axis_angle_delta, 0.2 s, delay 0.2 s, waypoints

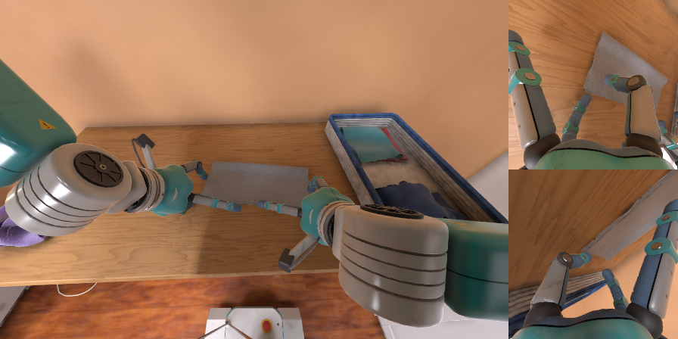R 343 -113 38, 66 -3 -75, 75 -5 66, 28, tips 0 -12 123, 98 0 106, 0 30 123, -98 0 106. L 378 118 40, 56 -26 -79, 72 -33 61, 30, tips 0 30 123, 98 0 107, 0 -14 123, -99 0 106. Base. Head 0 48. Camera 154 0 354, 67 0 -74, 0 -100 0

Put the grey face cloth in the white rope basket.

right position: -1.2 0.0 4.2; rotation: -0.41 0.46 0.78 6.1; gripper: 2.8; index: 0.1 0.0 -0.1; middle: 0.0 0.0 0.0; ring: 0.0 0.0 0.0
left position: -1.7 2.1 4.4; rotation: -1.00 0.05 0.08 0.6; gripper: 2.9; thumb: 0.0 0.0 0.0; index: 0.0 0.0 0.0; middle: 0.0 0.0 0.0; ring: -0.1 0.0 -0.1
base: 0.1 0.0 0.0
head: 0.1 0.0
